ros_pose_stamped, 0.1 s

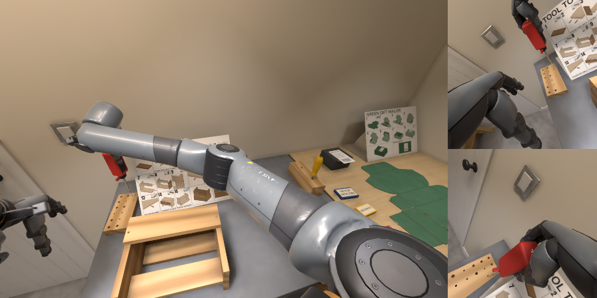R 762 29 269, 1 0 -100, 99 13 1, 34, tips 6 20 122, 26 71 124, 6 71 124, -14 43 56. L 559 189 244, 0 2 -100, -100 6 0, 96, tips 16 11 122, 29 -104 124, 6 -104 124, -18 -105 121. Base. Head -32 34. Camera 127 -47 648, 70 -44 -56, -53 -85 0
right_pose: {position: {x: 0.7617, y: 0.0288, z: 0.2685}, orientation: {x: 0.658, y: 0.753, z: 0.006, w: 0.005}}
right_gripper: {position: 0.0344}
right_thumb: {thumb_x: 0.0060, thumb_y: 0.0202, thumb_z: 0.1220}
right_index: {index_x: 0.0257, index_y: 0.0709, index_z: 0.1245}
right_middle: {middle_x: 0.0056, middle_y: 0.0714, middle_z: 0.1238}
right_ring: {ring_x: -0.0136, ring_y: 0.0432, ring_z: 0.0563}
left_pose: {position: {x: 0.5586, y: 0.1892, z: 0.2443}, orientation: {x: -0.686, y: 0.727, z: 0.005, w: 0.005}}
left_gripper: {position: 0.0960}
left_thumb: {thumb_x: 0.0165, thumb_y: 0.0109, thumb_z: 0.1225}
left_index: {index_x: 0.0288, index_y: -0.1036, index_z: 0.1243}
left_middle: {middle_x: 0.0056, middle_y: -0.1043, middle_z: 0.1244}
left_ring: {ring_x: -0.0178, ring_y: -0.1046, ring_z: 0.1214}
base: {forward: 0.0000, left: 0.0000, turn_left: 0.000}
head: {pan: -0.561, tilt: 0.594}

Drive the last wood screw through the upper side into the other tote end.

right_pose: {position: {x: 0.7508, y: 0.0300, z: 0.3063}, orientation: {x: 0.648, y: 0.762, z: 0.005, w: 0.005}}
right_gripper: {position: 0.0196}
right_thumb: {thumb_x: 0.0151, thumb_y: 0.0605, thumb_z: 0.1071}
right_index: {index_x: 0.0239, index_y: 0.0485, index_z: 0.1173}
right_middle: {middle_x: 0.0056, middle_y: 0.0506, middle_z: 0.1139}
right_ring: {ring_x: -0.0135, ring_y: 0.0428, ring_z: 0.0568}
left_pose: {position: {x: 0.5576, y: 0.1892, z: 0.2449}, orientation: {x: -0.686, y: 0.727, z: 0.005, w: 0.006}}
left_thumb: {thumb_x: 0.0166, thumb_y: 0.0108, thumb_z: 0.1226}
left_index: {index_x: 0.0284, index_y: -0.1037, index_z: 0.1246}
left_middle: {middle_x: 0.0056, middle_y: -0.1048, middle_z: 0.1243}
left_ring: {ring_x: -0.0180, ring_y: -0.1049, ring_z: 0.1213}
